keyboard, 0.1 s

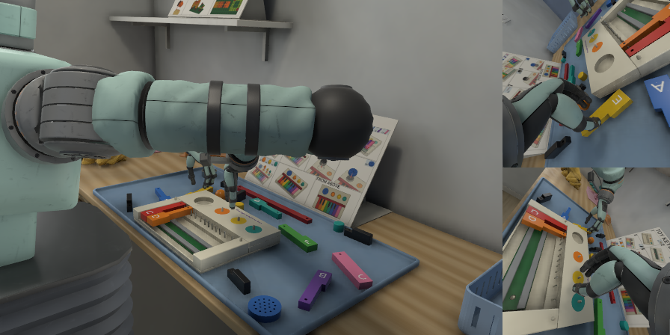R -29 363 860, -1 100 0, -15 0 99, 24, tips 12 21 105, 17 57 106, 3 57 105. L -128 424 1122, 0 100 0, -86 0 51, 30, tips 13 -18 105, 18 -60 105, 3 -60 105. Base. Camera 474, 1 32 95, 100 -4 0

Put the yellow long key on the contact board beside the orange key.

R> x1 L> a1 f4
